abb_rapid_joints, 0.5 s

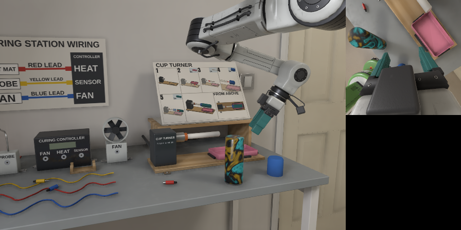R joints -9 87 110 115 -67 -103 -158, 658 -168 156, 34 41 -84, 76 -65 -1, 80. Torso joints 542. Base. Camera 9 525 358, 86 -48 -17, -49 -87 -1
MoveAbsJ [-9.4,87.3,110.4,114.9,-66.8,-102.9,-157.9], vmax, fine, tool0;
g_MoveTo 79.7;
Set_torso [542.1];
Set_base [0.0,0.0,0.0];

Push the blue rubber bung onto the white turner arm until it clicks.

MoveAbsJ [2.7,80.2,116.1,120.6,-57.9,-102.2,-161.6], vmax, fine, tool0;
Set_torso [543.1];
Set_base [0.0,0.1,0.0];
